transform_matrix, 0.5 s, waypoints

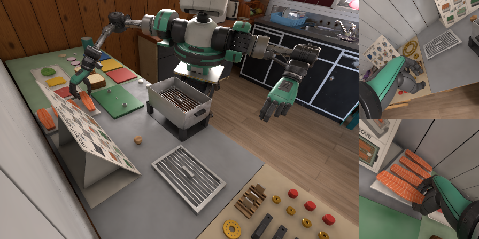R 503 -461 53, 1 5 -100, 89 -45 -1, 34, tips 16 22 124, 21 72 125, 4 70 125, -13 67 121, -28 68 109. L 481 400 232, -1 0 -100, -97 26 1, 24, tips 15 -28 125, 23 -67 125, 6 -67 125, -10 -40 66, -21 -40 59. Base. Camera 1095 291 638, -72 -25 -65, -39 92 7
right matrix: 0.450 0.893 0.015 0.503 0.892 -0.450 0.047 -0.461 0.049 -0.008 -0.999 0.053; gripper: 0.034; thumb: 0.016 0.022 0.124; index: 0.021 0.072 0.125; middle: 0.004 0.070 0.125; ring: -0.013 0.067 0.121; little: -0.028 0.068 0.109
left matrix: -0.258 -0.966 -0.009 0.481 -0.966 0.258 -0.004 0.400 0.006 0.007 -1.000 0.232; gripper: 0.024; thumb: 0.015 -0.028 0.125; index: 0.023 -0.067 0.125; middle: 0.006 -0.067 0.125; ring: -0.010 -0.040 0.066; little: -0.021 -0.040 0.059
base: 0.000 0.000 0.000

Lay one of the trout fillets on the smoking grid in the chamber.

right matrix: 0.446 0.895 0.016 0.491 0.894 -0.446 0.052 -0.425 0.054 -0.008 -0.999 0.158; gripper: 0.019; thumb: 0.016 0.038 0.120; index: 0.021 0.063 0.123; middle: 0.004 0.065 0.123; ring: -0.013 0.066 0.121
left matrix: -0.258 -0.966 -0.008 0.480 -0.966 0.258 -0.004 0.401 0.006 0.007 -1.000 0.232; gripper: 0.023
